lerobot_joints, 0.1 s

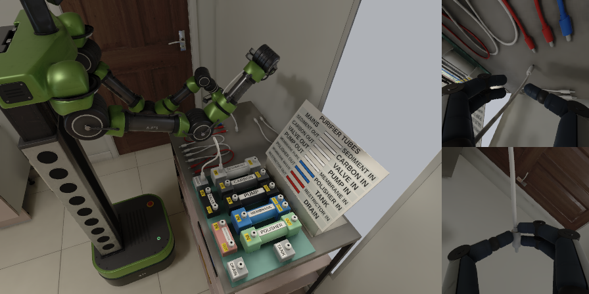R joints 0 62 75 37 -95 -93, 767 -19 1265, 9 97 -23, -69 23 69, 5, tips 0 -11 126, 12 11 130, -12 12 130. L joints -15 28 102 -8 -95 -106, 654 12 961, 20 -57 -80, 67 67 -32, 25, tips 0 22 130, 12 -21 131, -12 -21 131. Torso joints 549. Base. Camera 224 -945 1757, 28 66 -70, 92 -38 1
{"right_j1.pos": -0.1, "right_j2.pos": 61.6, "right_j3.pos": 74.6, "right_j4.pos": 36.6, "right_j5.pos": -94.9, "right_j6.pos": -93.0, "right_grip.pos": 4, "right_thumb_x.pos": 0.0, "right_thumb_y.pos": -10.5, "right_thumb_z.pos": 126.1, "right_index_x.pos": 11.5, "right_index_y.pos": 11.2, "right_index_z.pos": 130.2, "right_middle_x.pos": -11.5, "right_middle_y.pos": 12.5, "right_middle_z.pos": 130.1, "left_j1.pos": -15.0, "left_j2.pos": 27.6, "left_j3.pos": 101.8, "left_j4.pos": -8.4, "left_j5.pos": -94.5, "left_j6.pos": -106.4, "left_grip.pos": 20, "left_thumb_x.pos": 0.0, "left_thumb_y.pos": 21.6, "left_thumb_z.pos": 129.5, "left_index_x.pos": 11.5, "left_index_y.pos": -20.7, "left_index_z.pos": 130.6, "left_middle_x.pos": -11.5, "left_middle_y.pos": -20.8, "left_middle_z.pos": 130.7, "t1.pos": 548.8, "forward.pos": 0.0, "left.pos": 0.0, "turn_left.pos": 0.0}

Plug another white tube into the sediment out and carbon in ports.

{"right_j1.pos": -0.1, "right_j2.pos": 60.4, "right_j3.pos": 74.9, "right_j4.pos": 36.8, "right_j5.pos": -94.3, "right_j6.pos": -93.4, "right_grip.pos": 0, "right_thumb_x.pos": 0.0, "right_thumb_y.pos": 4.9, "right_thumb_z.pos": 115.3, "right_index_x.pos": 11.5, "right_index_y.pos": -2.9, "right_index_z.pos": 121.4, "right_middle_x.pos": -11.5, "right_middle_y.pos": -2.7, "right_middle_z.pos": 121.3, "left_j1.pos": -15.4, "left_j2.pos": 27.5, "left_j3.pos": 101.8, "left_j4.pos": -9.1, "left_j5.pos": -94.3, "left_j6.pos": -105.9, "left_grip.pos": 20, "left_thumb_x.pos": 0.0, "left_thumb_y.pos": 21.8, "left_thumb_z.pos": 129.9, "left_index_x.pos": 11.5, "left_index_y.pos": -21.0, "left_index_z.pos": 130.8, "left_middle_x.pos": -11.5, "left_middle_y.pos": -21.1, "left_middle_z.pos": 130.9, "t1.pos": 548.8, "forward.pos": 0.1, "left.pos": 0.0, "turn_left.pos": 0.0}
